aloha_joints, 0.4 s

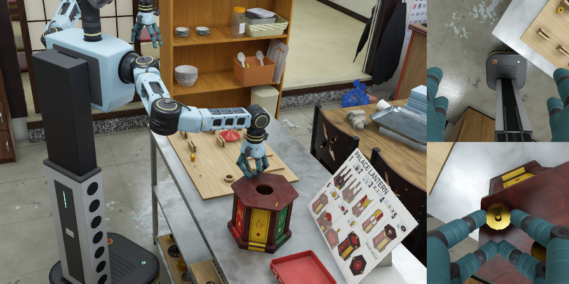R joints 99 133 -103 98 -97 84 -126, 143 -650 210, 0 -1 -100, 3 -100 1, 20, tips 19 -17 130, 19 19 131, -19 6 127, -19 -7 127. L joints 118 32 -95 96 -65 97 -25, 440 92 442, 0 0 -100, 0 -100 0, 112, tips 19 66 131, 19 -66 131, -19 -66 131, -19 66 131. Torso joints 809. Base. Camera -1047 -1258 1126, 72 47 -52, 57 -82 5
[2.065, 0.550, -1.659, 1.676, -1.133, 1.698, -0.434, 1.00, 0.019, 0.066, 0.131, 0.019, -0.066, 0.131, -0.019, -0.066, 0.131, -0.019, 0.066, 0.131, 1.729, 2.319, -1.800, 1.711, -1.700, 1.472, -2.191, 0.18, 0.019, -0.017, 0.130, 0.019, 0.019, 0.131, -0.019, 0.006, 0.127, -0.019, -0.007, 0.127, 0.809, 0.000, 0.000, 0.000]

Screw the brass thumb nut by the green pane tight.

[2.064, 0.550, -1.659, 1.677, -1.134, 1.697, -0.434, 1.00, 0.019, 0.066, 0.131, 0.019, -0.066, 0.131, -0.019, -0.066, 0.131, -0.019, 0.066, 0.131, 1.784, 2.332, -1.816, 1.770, -1.730, 1.512, -1.064, 0.04, 0.019, -0.005, 0.126, 0.019, 0.000, 0.123, -0.019, 0.000, 0.124, -0.019, 0.000, 0.124, 0.809, 0.000, 0.000, 0.000]
